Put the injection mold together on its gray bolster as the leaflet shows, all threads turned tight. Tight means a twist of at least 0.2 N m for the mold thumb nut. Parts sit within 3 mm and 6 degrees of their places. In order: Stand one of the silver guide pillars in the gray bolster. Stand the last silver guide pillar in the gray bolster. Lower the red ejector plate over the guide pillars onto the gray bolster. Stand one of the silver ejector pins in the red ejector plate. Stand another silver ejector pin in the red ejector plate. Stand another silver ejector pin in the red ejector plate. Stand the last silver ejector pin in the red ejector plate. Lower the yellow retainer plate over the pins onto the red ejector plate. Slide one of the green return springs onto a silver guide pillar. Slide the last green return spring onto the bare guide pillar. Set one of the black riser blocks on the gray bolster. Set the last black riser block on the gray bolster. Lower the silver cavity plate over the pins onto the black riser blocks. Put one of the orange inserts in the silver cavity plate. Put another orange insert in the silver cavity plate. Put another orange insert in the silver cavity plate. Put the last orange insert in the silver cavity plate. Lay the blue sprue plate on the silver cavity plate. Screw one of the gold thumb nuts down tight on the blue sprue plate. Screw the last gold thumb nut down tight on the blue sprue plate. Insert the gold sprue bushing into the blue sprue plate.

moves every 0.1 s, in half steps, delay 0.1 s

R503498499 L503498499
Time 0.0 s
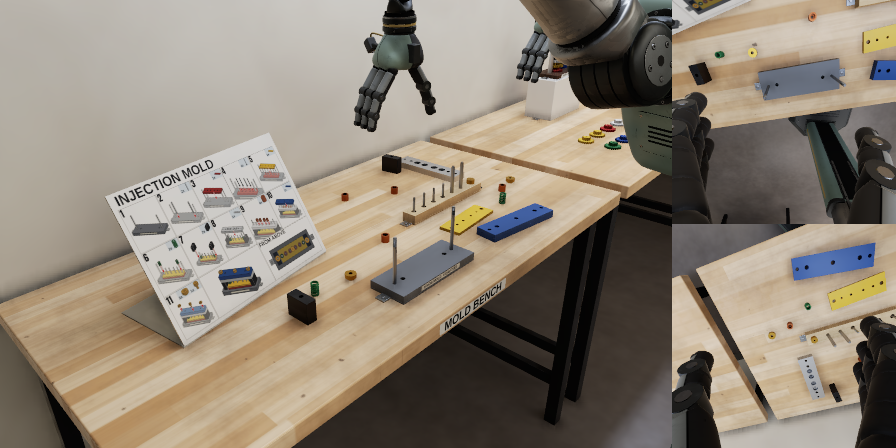C527 R630578597500600500413500451126t500425645i523574647m500574647r477574647e700490573 L531577511501600500587499550126t500576645i523426647m500426647r477426647e539483438

R503494499 L503492499
R503480499e496484500 L503478499e500482506
R503462497e497466501 L503462497e500464506
R503450497e496456500 L503452497e500454504
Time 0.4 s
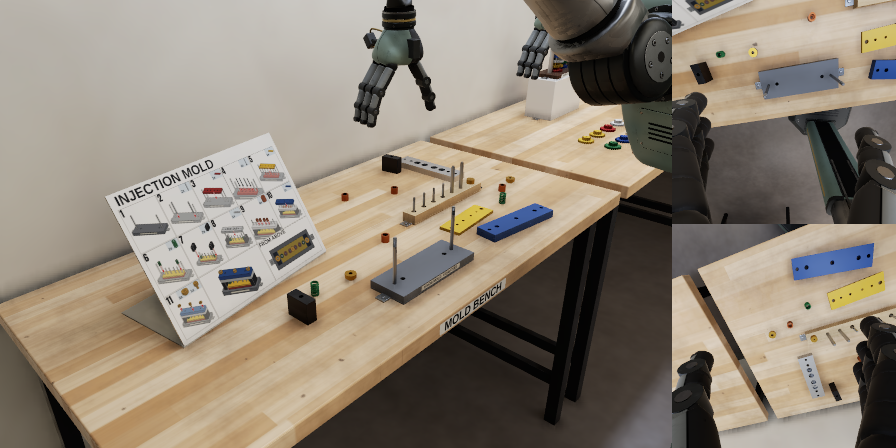C527 R629574597500600500413500451126t500425645i523574647m500574647r477574647e700489573 L531574511501600500587499550126t500576645i523426647m500426647r477426647e539482438

R503450497e496456499 L503450497e502454505
R503454499e496458500 L503452499e501456507
R503466499e494464504 L503464499e497460507
R503482499e496476505 L503482499e494474509
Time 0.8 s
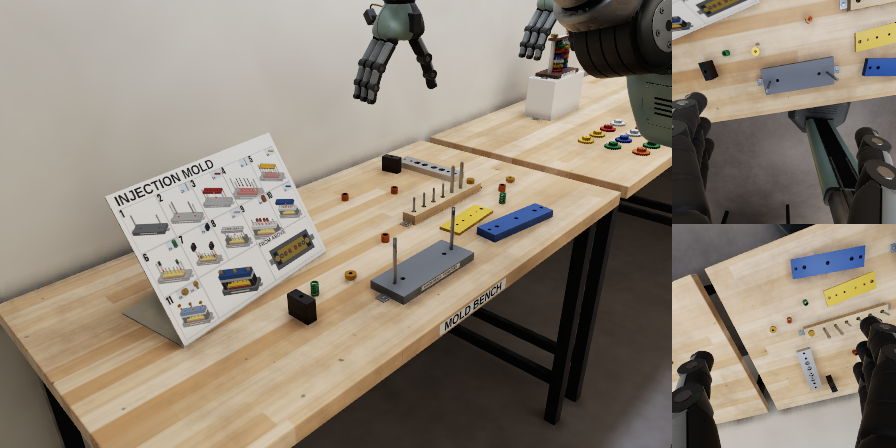C527 R630564597500600500413500451126t500425645i523574647m500574647r477574647e700479572 L531564511501600500587499550126t500576645i523426647m500426647r477426647e540472437

Le495492507
hold
hold
hold
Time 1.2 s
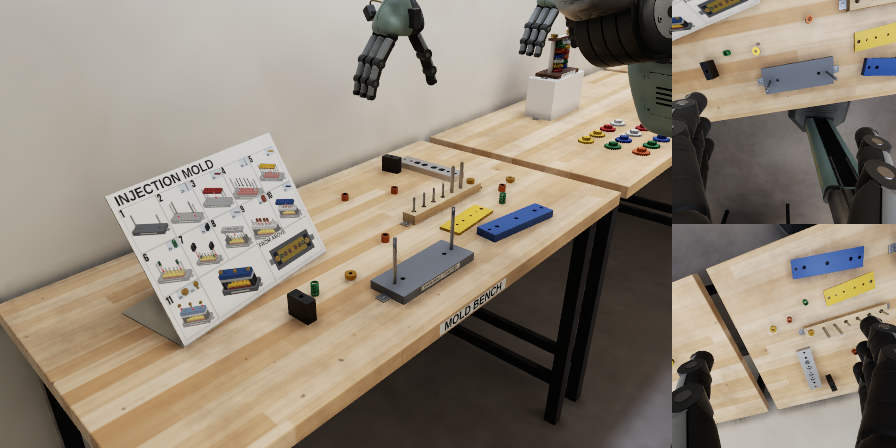C527 R629563597500600500413500451126t500425645i523574647m500574647r477574647e700475573 L531563511501600500587499550126t500576645i523426647m500426647r477426647e539469438

hold
Ri500503499r500503499
Ri500512495r500512495
Ri500518491r500518491
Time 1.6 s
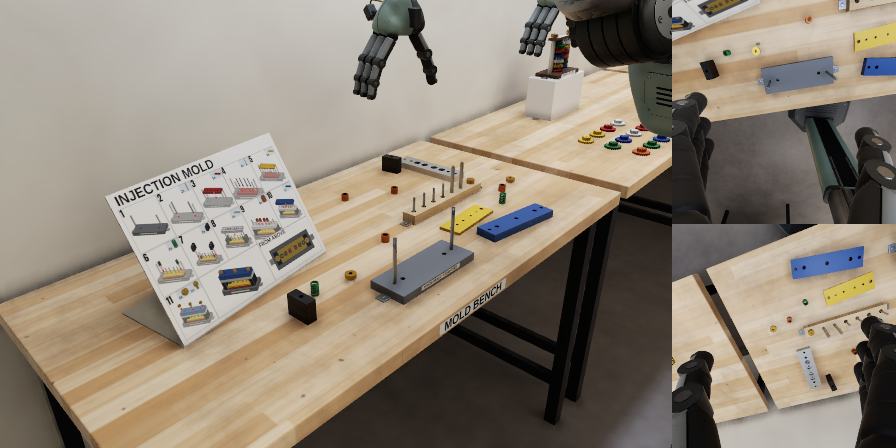C527 R630563597500600500413500451126t500425645i523575646m500574647r477575646e700475573 L531563511501600500587499550126t500576645i523426647m500426647r477426647e539469438

Ri500518490r500518490
Ri500518487r500518487
hold
hold
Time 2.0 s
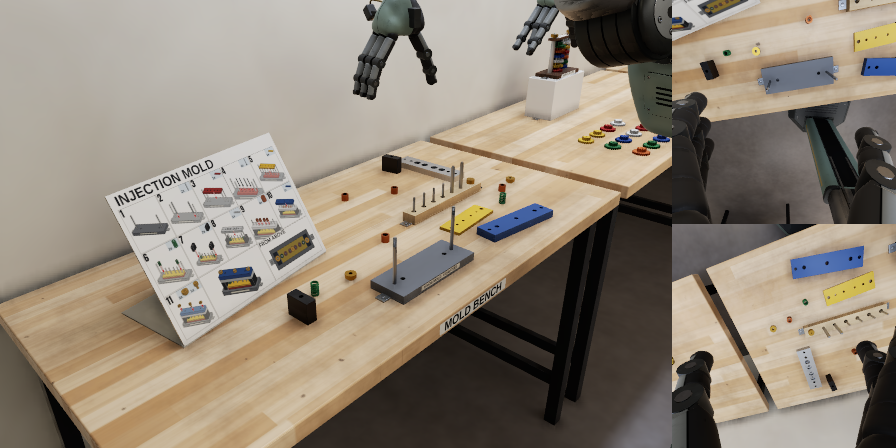C527 R629563597500600500413500451126t500424645i523598634m500574647r477598634e700475573 L531563511501600500587499550126t500576645i523426647m500426647r477426647e539469438

hold
Ri500504496r500504496
B501503506
B502510519
B502519536
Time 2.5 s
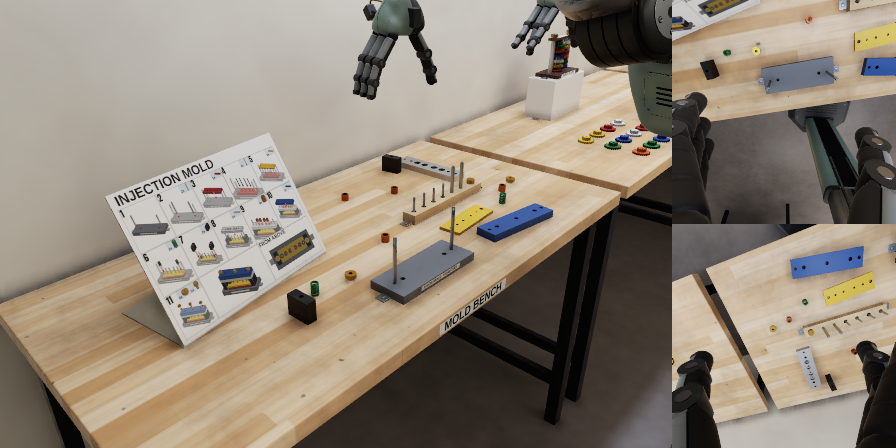C527 R629563597500600500413499450126t500424645i523600632m500574647r477600632e699475573 L530563510501600500586500550126t500576645i523426647m500426647r477426647e539469437

B503527550
B504532560
B504536566
R500498496 B504536566
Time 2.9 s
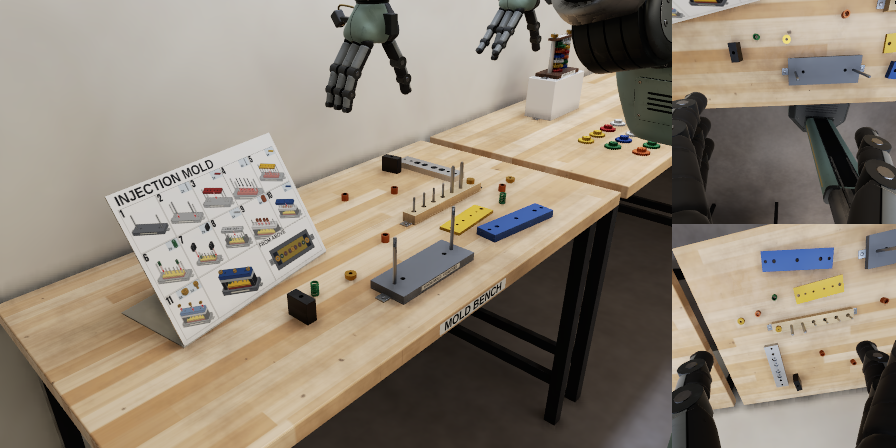C527 R600563587500600499421499438126t500424645i523600632m500574647r477600632e672475573 L515563487501600500578500562126t500576645i523426647m500426647r477426647e533469415

B504532560
B503527551
B502520540
B501512524
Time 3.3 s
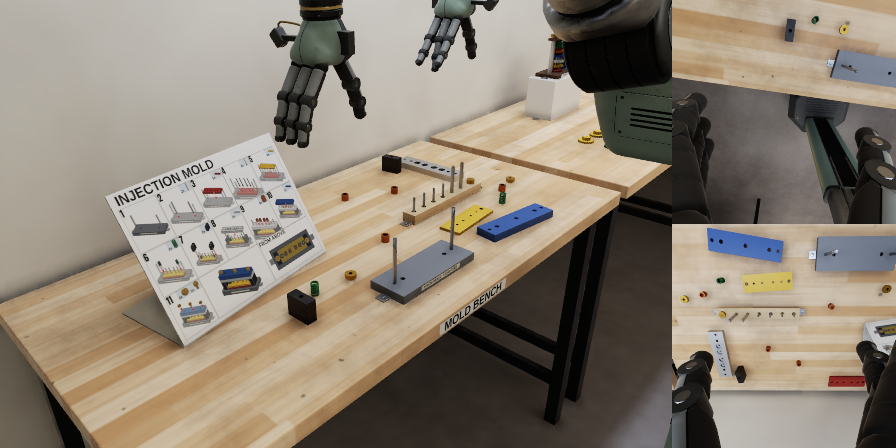C527 R563563565500600500434500425126t500424645i523600632m500574647r477600632e639475567 L498563452501600500565499576126t500576645i523426647m500426647r477426647e531469386

hold
hold
hold
hold
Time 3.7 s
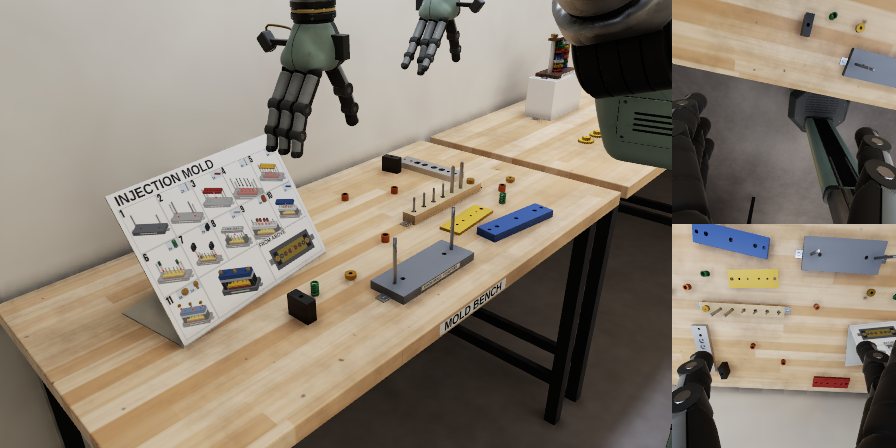C527 R557563561500600500437500422126t500424645i523600632m500574647r477600632e632476565 L497563445501600500562499578126t500576645i523426647m500426647r477426647e531469380

hold
L499500493
hold
hold
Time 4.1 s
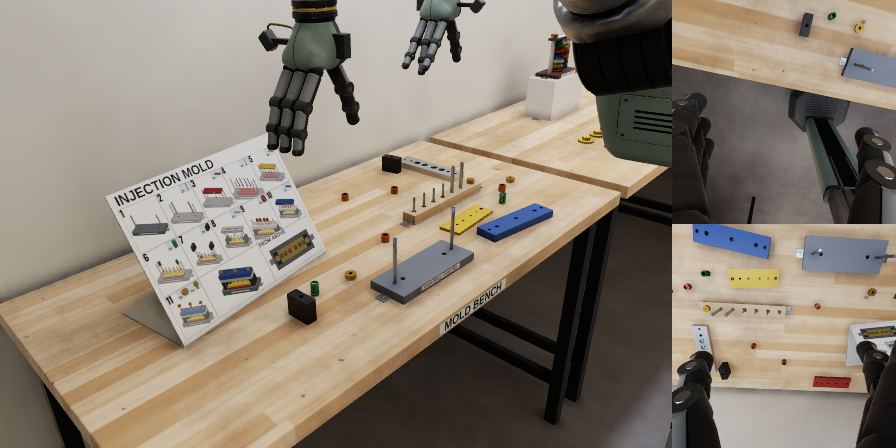C527 R557563561500600500437500422126t500424645i523600632m500574647r477600632e631475565 L496563445501600500562499578126t500576645i523426647m500426647r477426647e531469380

hold
R511514515500492500500t500501500i500503497m500499500r500503497
R518530529498482499500t500504500m500496500
R524546542498472499500t500508500m500492500
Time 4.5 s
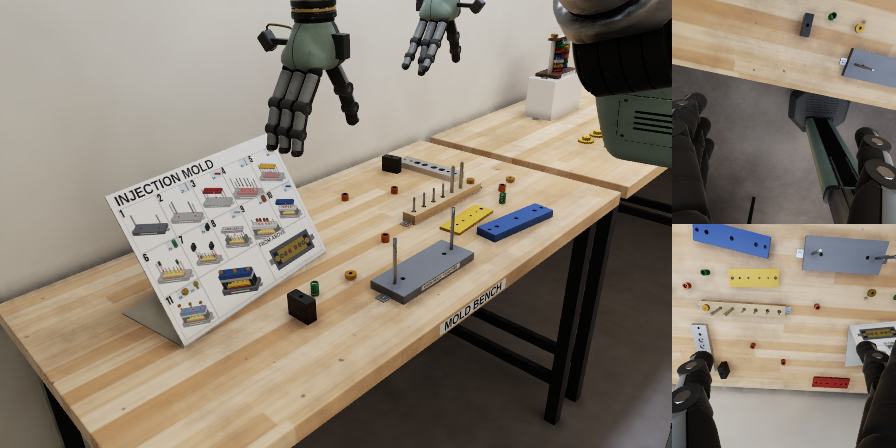C527 R557564562500600500439500421126t500425645i523600632m500573647r477600632e631476565 L496563445501600500562499578126t500576645i523426647m500426647r477426647e531469380

R529556551498466499500t500510500m500490500
R532560554497464501500t500511500m500490500
R530558553497466501500t500509500m500490500e514540534
R531560556498466499500t500507499m500490499e511546532
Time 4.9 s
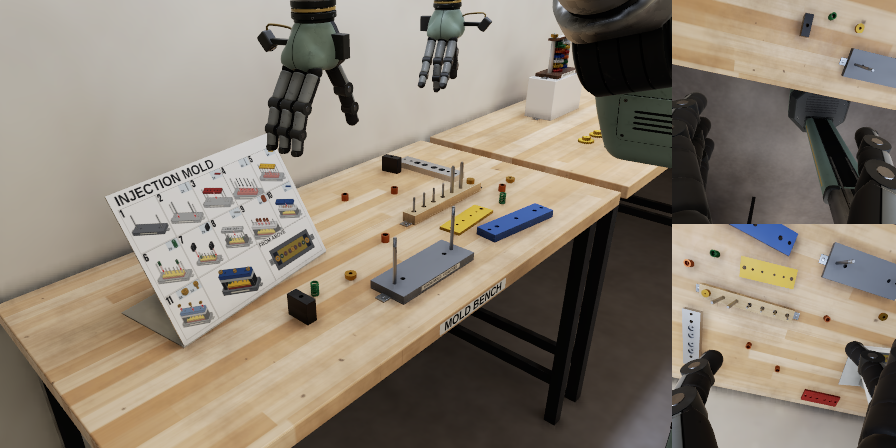C527 R563576572501600498460498408109t500435646i523599632m500562647r477599632e635481571 L496563445501600500562499578126t500576645i523426647m500426647r477426647e531469380

R530560555498464499500t500506499m500489499e511552532
R528558554497464501500t500506500m500489500e511550530
R528558552497464501500t500507500m500489500e512550529
R528558552499464502500t500508500m500489500e510548523
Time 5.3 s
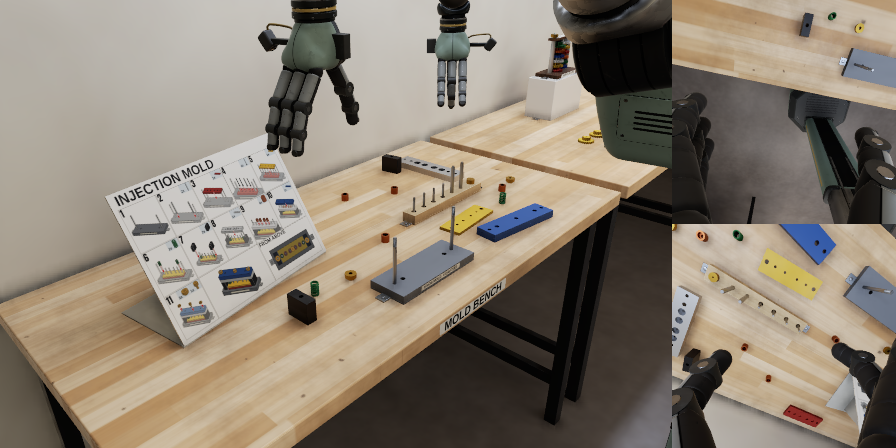C527 R569589585502600496486496401089t500443645i523599632m500549646r477599632e639492578 L496563445501600500562499578126t500576645i523426647m500426647r477426647e531469380

R530560553497464501500t500509500m500489500e508552523
R530562553497464501500t500509499m500489500e505550519
R528566554499464502500t500509499m500488500e501554518
R528570552499464502500t500509500m500488500e500560517
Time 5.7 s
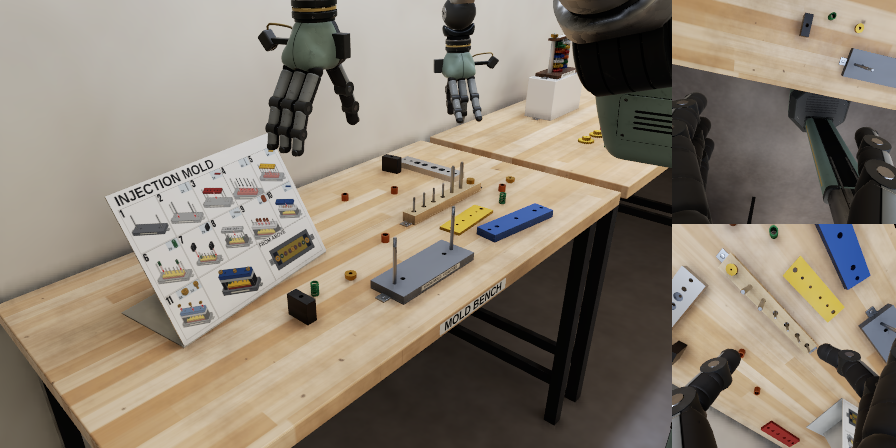C527 R576603597502600495513494401067t500452645i523599632m500536646r477599632e641503583 L497563445501600500562499578126t500576645i523426647m500426647r477426647e531469380

R529576551497466501500t500509500m500488500e497562514
R525582545497470501500t500510500m500495500e496566511
R520584536499474502500t500511500m500495500e484566507
R511570520499484502500t500512500e486552503
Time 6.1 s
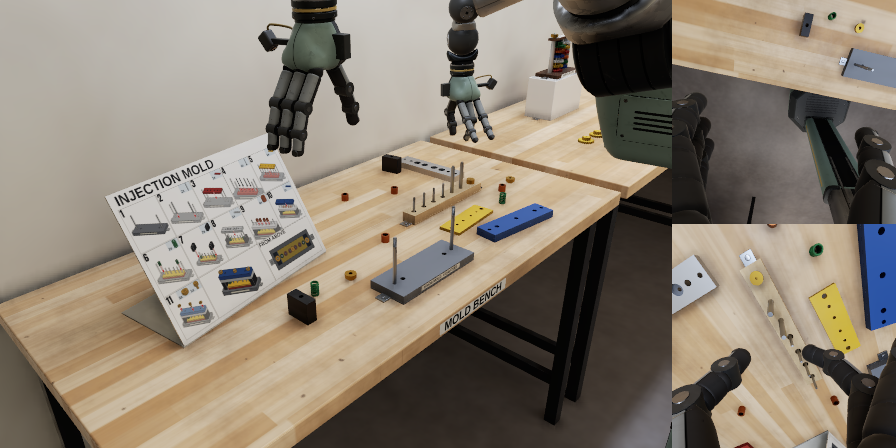C527 R582620608503600493538492408044t500462645i523599632m500524647r477599632e642516586 L497563445501600500562499578126t500576645i523426647m500426647r477426647e531469379

R504552506t500512500e489546500
R503526499t500502499m500496499e494526500
Rt500508498i500502498m500485495r500502499e494510498
R501498496t500502500i500504497m500500501r500504497
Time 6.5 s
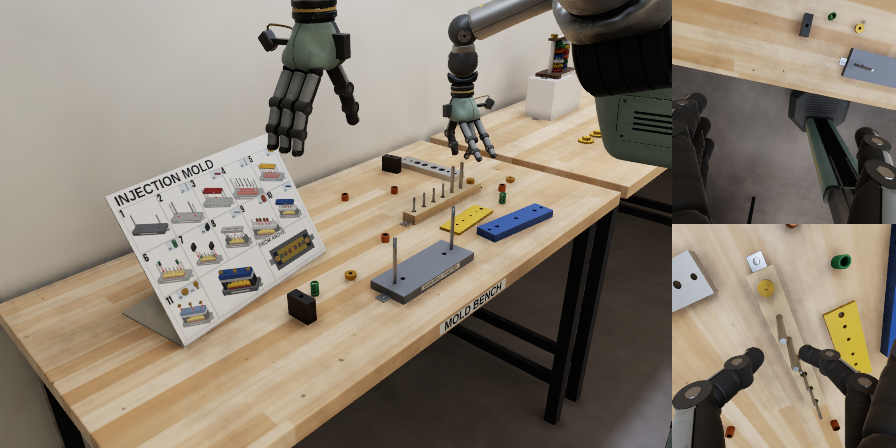C527 R583633611503600493544492411030t500473645i523599632m500521646r477599632e641525587 L497563445501600500562499578126t500576645i523426647m500426647r477426647e531469379

Rt500504501m500504502
R503500499t500501501m500506502
R505506498t500502500m500503500
R508514497502498501500t500502500r500502498
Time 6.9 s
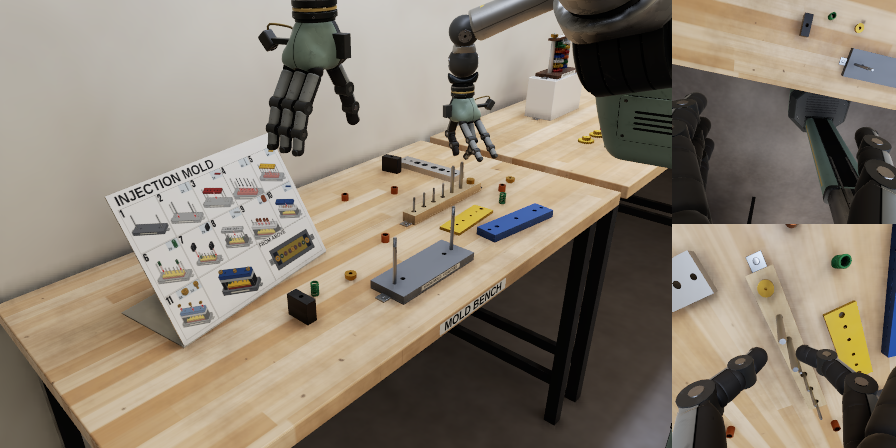C527 R583633611503600493544492411025t500476645i523602630m500519647r477601630e641526587 L497563445501600500562499578126t500576645i523426647m500426647r477426647e531469380

R508528497m500501500
R505540498
R501546498
R499544497
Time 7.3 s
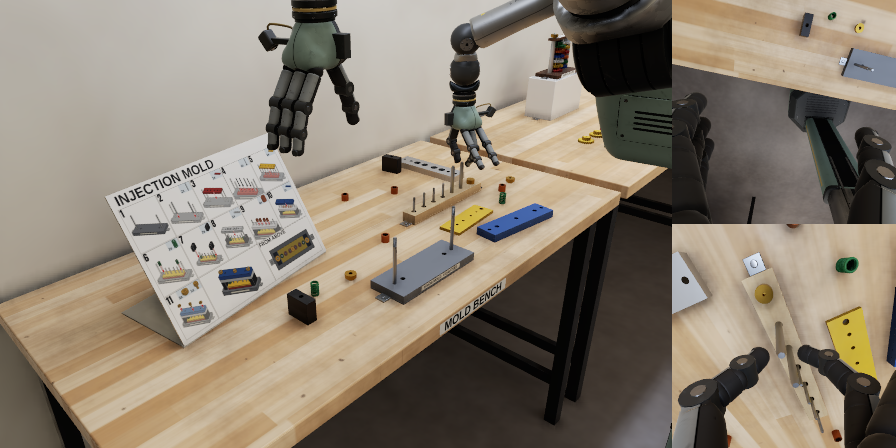C527 R585639610503600494545493411025t500478645i523603629m500520646r477601631e641529587 L497563445501600500562499578126t500576645i523426647m500426647r477426647e531469380

R501532498
R503520499
hold
R503500497
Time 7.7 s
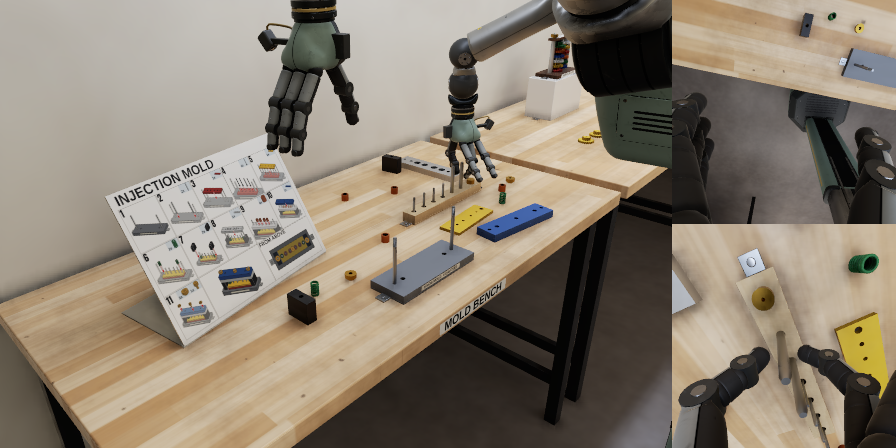C527 R584647611503600494545493411025t500478645i523603629m500520646r477601631e638534587 L496563445501600500562499578126t500576645i523426647m500426647r477426647e531469380

Rt500501500m500499500r500502498
Rt500505500m500495500
hold
Rt500505500m500495500r500502498
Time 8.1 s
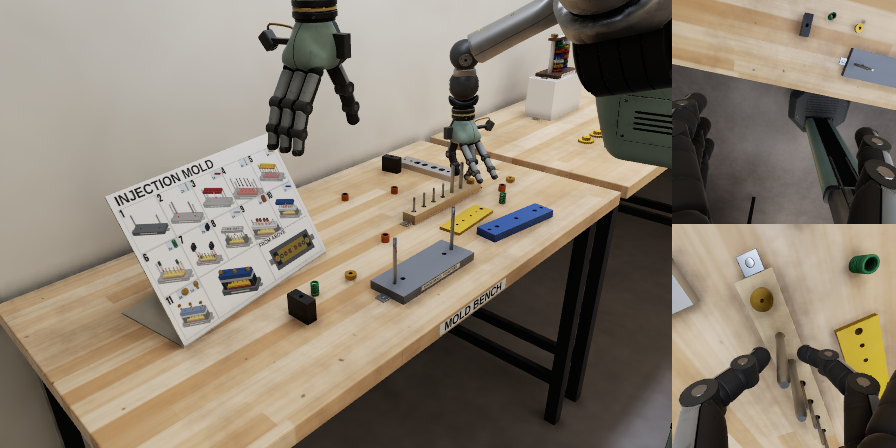C527 R584647610503600494545493411022t500479645i523603629m500519646r477601631e639534587 L497563445501600500562499578126t500576645i523426647m500426647r477426647e531469379

Rt500505500m500495500
Rt500505500m500495500
Rt500505500m500495500
Rt500505500m500495500
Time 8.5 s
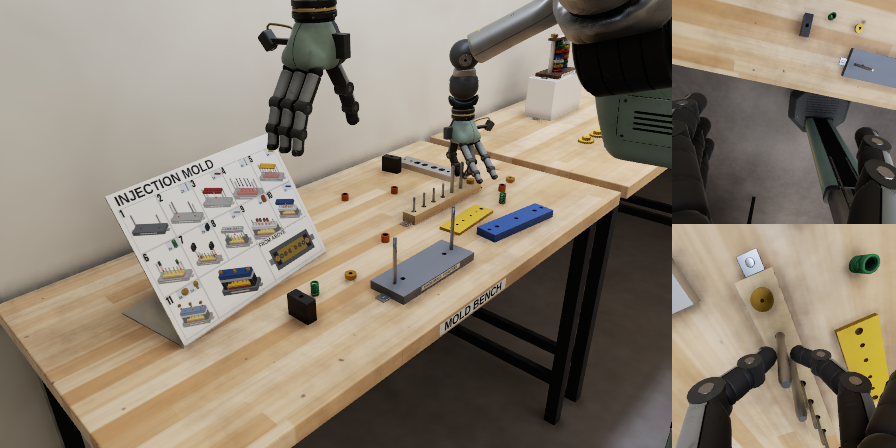C527 R584647610503600494545493411010t500485645i523603629m500513647r477600631e639534587 L497563445501600500562499578126t500576645i523426647m500426647r477426647e531469380

Rt500501500m500499500
Rt500503498i500498502m500494497r500501499
Rt500506497i500495505m500489495r500498502
Rt500507496i500494505m500488494r500495504
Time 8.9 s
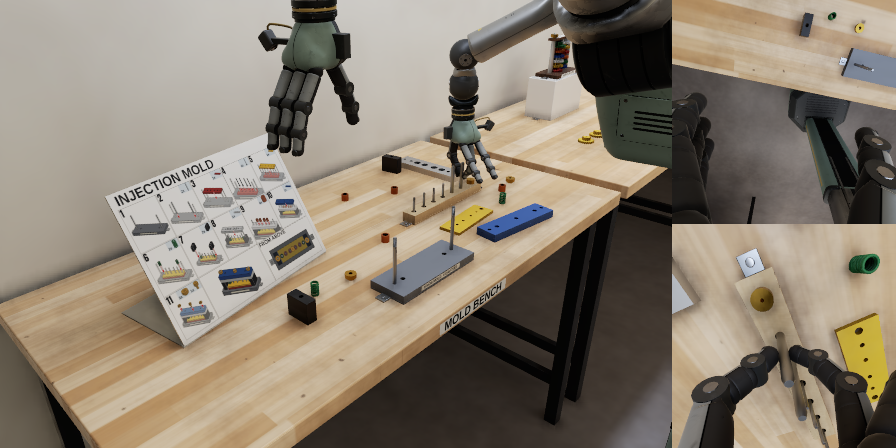C527 R584647610503600494545493411007t500486645i523602629m500511647r477600632e639534587 L497563445501600500562499578126t500576645i523426647m500426647r477426647e531469380

Rt500508497i500494505m500488495r500493505
R501498498i500494505r500493505
Ri500494505r500493505
Ri500493505r500493504
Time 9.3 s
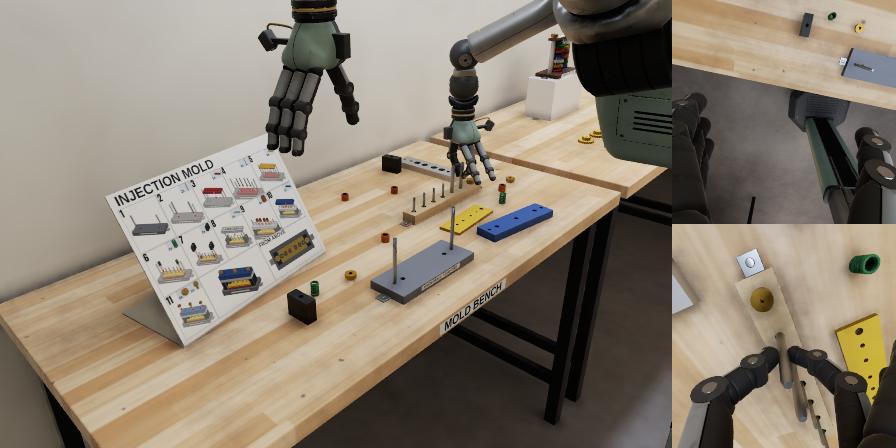C527 R584647610503600494545493411005t500487644i523596635m500510646r477593637e638534587 L497563445501600500562499578126t500576645i523426647m500426647r477426647e531469380

hold
Rr500496502
Ri500498501r500494503
R503496497
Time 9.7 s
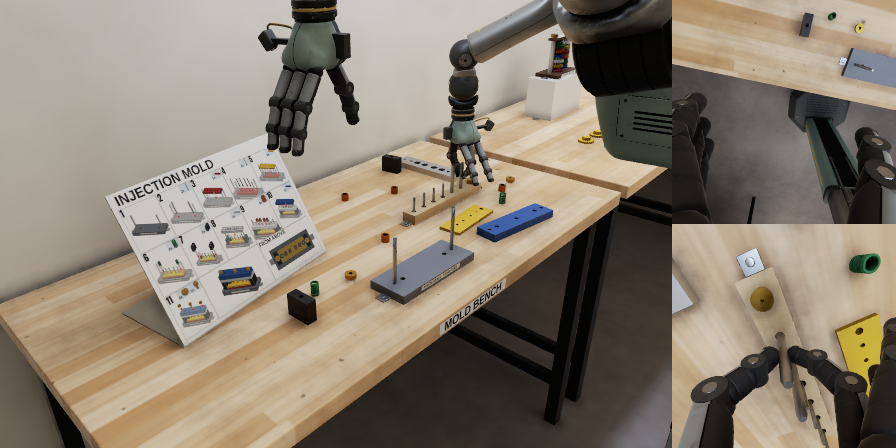C527 R584647610503600494545493411005t500487644i523589640m500510646r477585642e638534587 L497563445501600500562499578126t500576645i523426647m500426647r477426647e531469380

Ri500498501r500495503
Ri500496502r500496502
hold
Ri500496502r500499500
Ri500496502r500499500
R503492499
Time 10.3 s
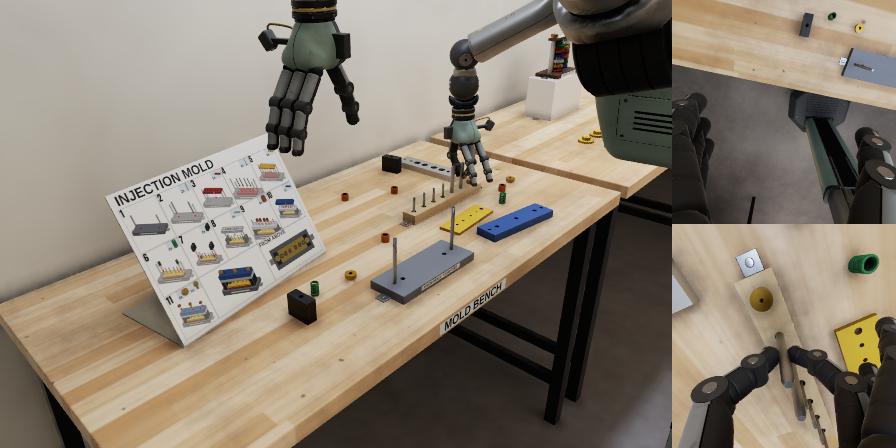C527 R584647610503600494545493411005t500487644i523583643m500510646r477578645e639534587 L497563445501600500562499578126t500576645i523426647m500426647r477426647e531469380

R503484499i500497501
R501478496
R501476496i500497501
R501474498
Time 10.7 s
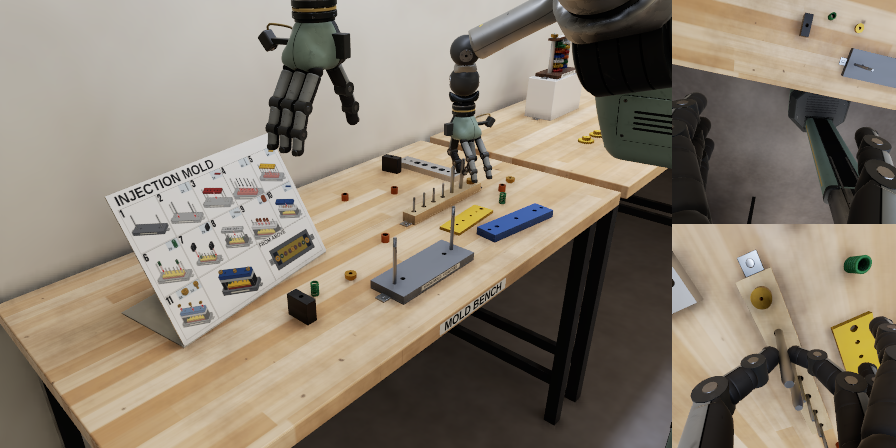C527 R584644610503600494545493411005t500487644i523580644m500510646r477578645e640532587 L497563445501600500562499578126t500576645i523426647m500426647r477426647e531469380

R503474499
R503468499
R501454498
R501432498e504460500
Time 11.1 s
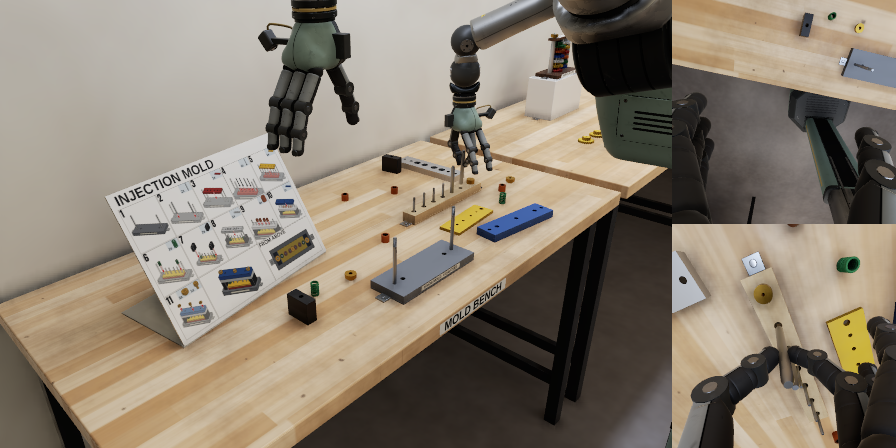C527 R584637610503600494545493411005t500487644i523578645m500510646r477578645e641529587 L497563445501600500562499578126t500576645i523426647m500426647r477426647e531469380

R501410496
R496404479
R483418452
R471444428499500497500
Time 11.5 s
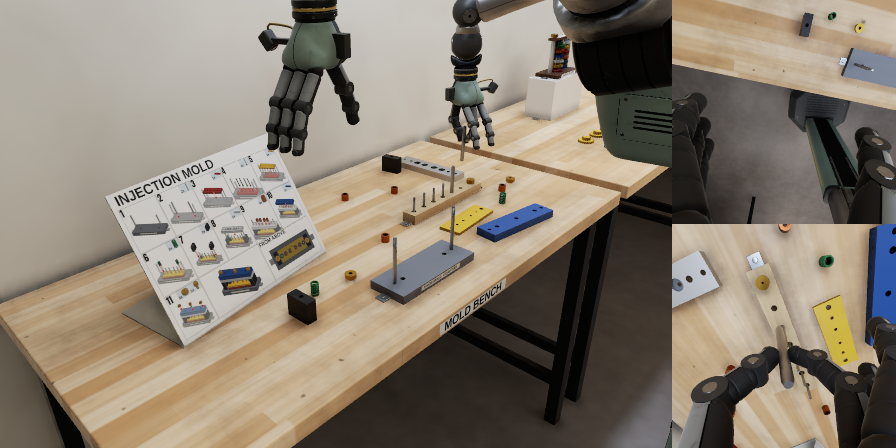C527 R583619607502600494545494411005t500487644i523578645m500510646r477578645e645519588 L497563445501600500562500578126t500576645i523426647m500426647r477426647e531469380

R462472411
R459492404
R457500403e457496489
R458500401
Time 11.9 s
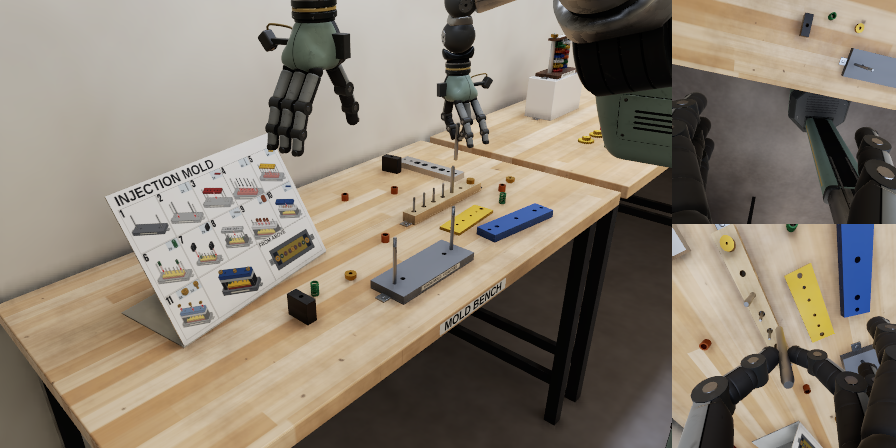C527 R574614588504600494545493411005t500487644i523578645m500510646r477578645e641516586 L496563445501600500562499578126t500576645i523426647m500426647r477426647e531469380

R460498402
R461498400e439484475
R460498402498500499500e436480472
R459496404e438496473
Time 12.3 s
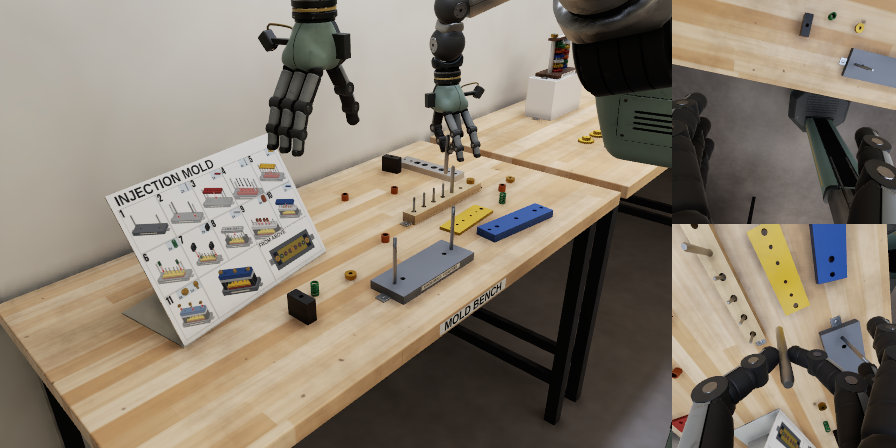C527 R564614567504600494545493411005t500487644i523578645m500510646r477578645e630514583 L497563445501600500562500578126t500576645i523426647m500426647r477426647e531469380

R460498402e437506470
R459500404e434506465
R459498404e432508460
R459498404e432510455
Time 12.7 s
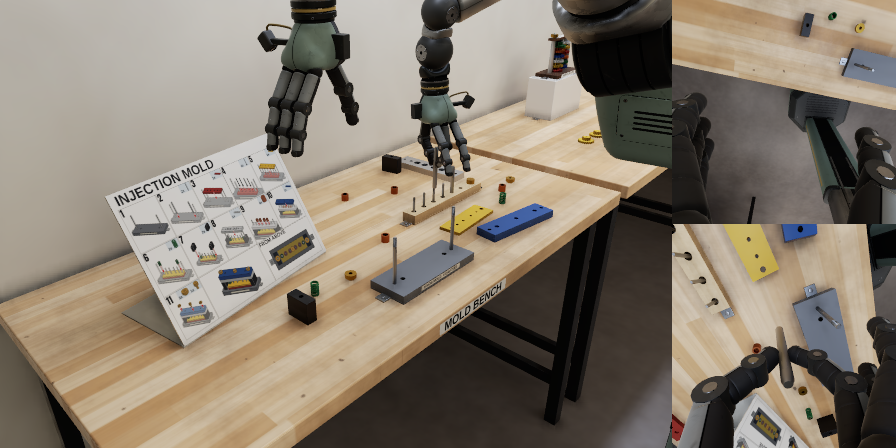C527 R554614545504600493545492411005t500487644i523578645m500510646r477578645e616514576 L496563445501600500562499578126t500576645i523426647m500426647r477426647e531469380

R460498402497500501500e435506452
R461498404
R461498404
R461500404
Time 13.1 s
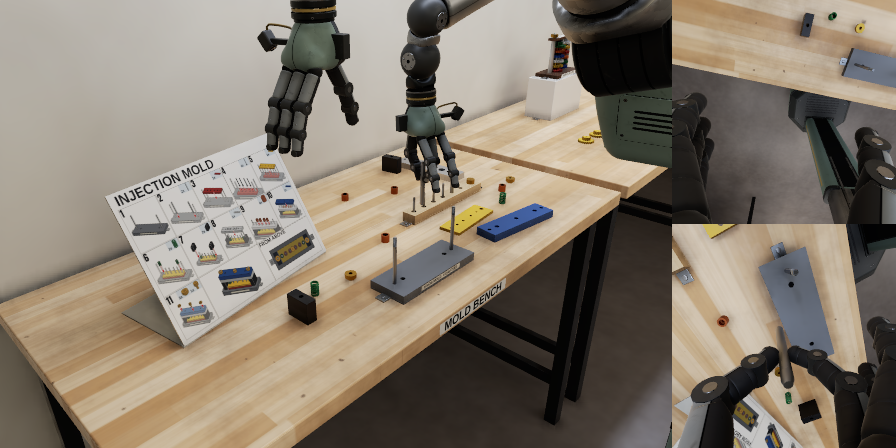C527 R544614524504600492545491411005t500487644i523578645m500510646r477578645e602515566 L496563445501600500562499578126t500576645i523426647m500426647r477426647e531469380

R459502404
R464520414498500499500
R472548426
R482574449
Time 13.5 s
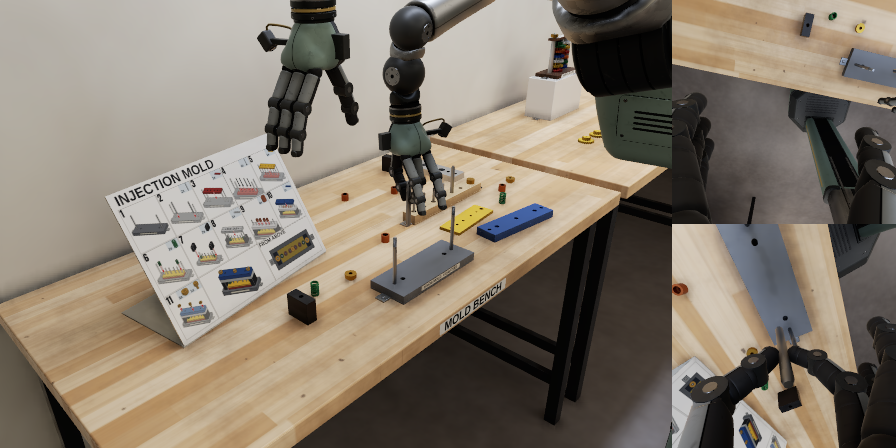C527 R534618504505600492545490411005t500487644i523578645m500510646r477578645e588519552 L496563445501600500562499578126t500576645i523426647m500426647r477426647e531469380

R493590480
R501588496
R504570501e491542485
R504542501e497522490
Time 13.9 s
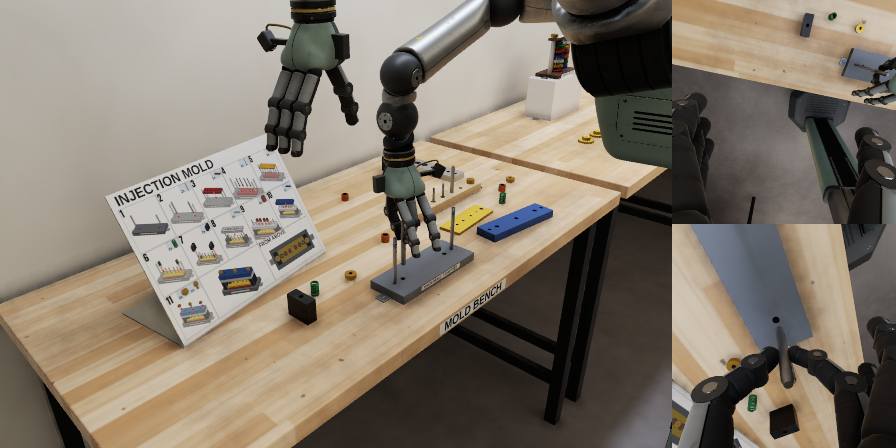C527 R532636499505599491545490411005t500487644i523578645m500510646r477578645e583531544 L496563445501600500562499578126t500576645i523426647m500426647r477426647e531469380

hold
R503500499
hold
hold
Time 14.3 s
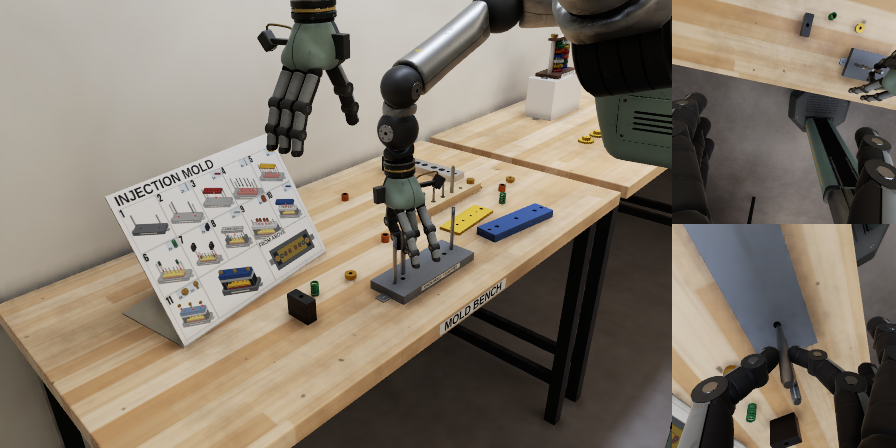C527 R532640499505600492545490411005t500487644i523578645m500510646r477578645e583534543 L496563445501600500562499578126t500576645i523426647m500426647r477426647e531469380

hold
R504498501
R506498502
hold
hold
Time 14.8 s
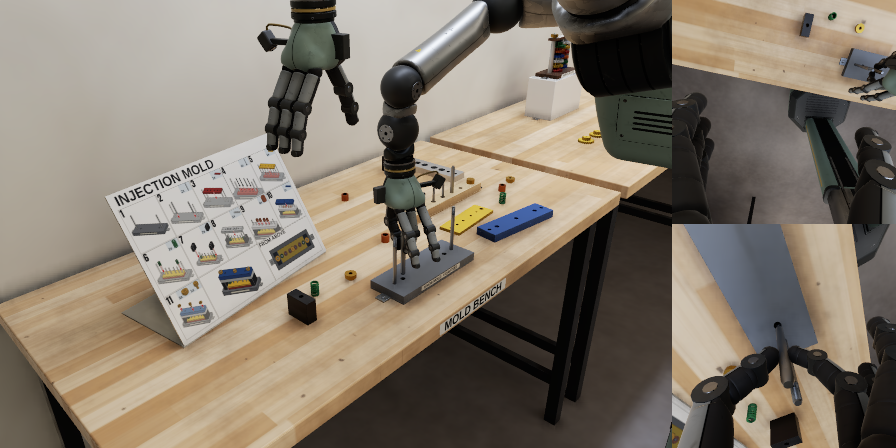C527 R532640499505600491545490411005t500487644i523578645m500510646r477578645e583534543 L496563445501600500562499578126t500576645i523426647m500426647r477426647e531469380

hold
R501506503
R501512503
R504512501
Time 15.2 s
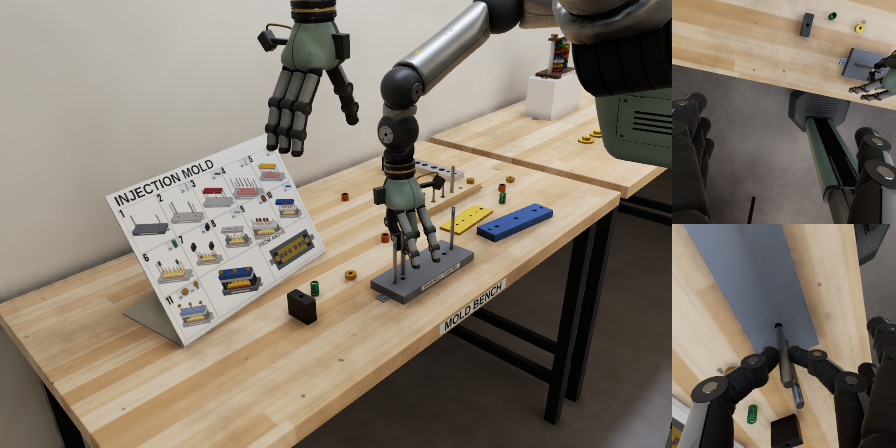C527 R532641500505600492545490411005t500487644i523578645m500510646r477578645e583534543 L496563445501600500562499578126t500576645i523426647m500426647r477426647e531469380

R504508501
R502506501
R503504499
R504502500
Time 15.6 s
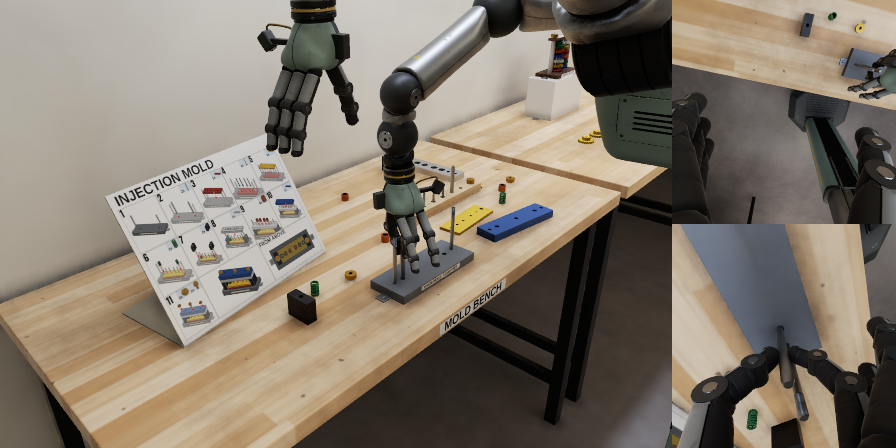C527 R532643500505600491545490411005t500487644i523578645m500510646r477578645e583536543 L496563445501600500562499578126t500576645i523426647m500426647r477426647e531469380

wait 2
R502498501
hold
R503504499
R504510500
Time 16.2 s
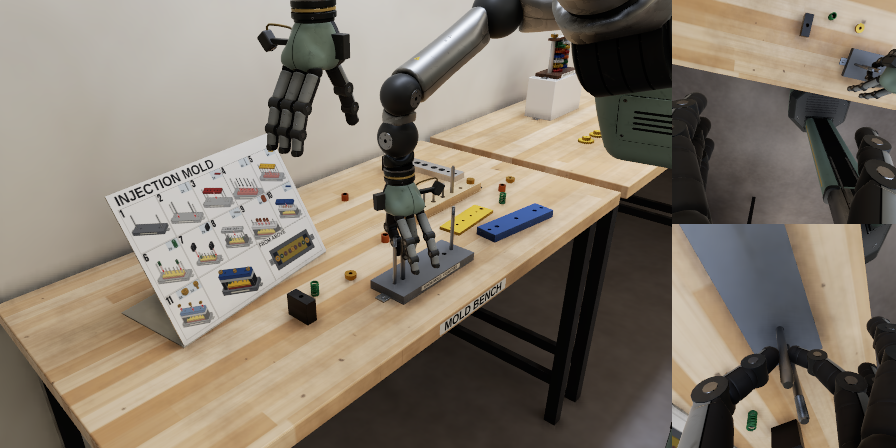C527 R532644500505600491545490411005t500487644i523578645m500510646r477578645e583536543 L496563445501600500562499578126t500576645i523426647m500426647r477426647e531469380

R504514501
R504512501
R503508499
Rt500505498m500491497
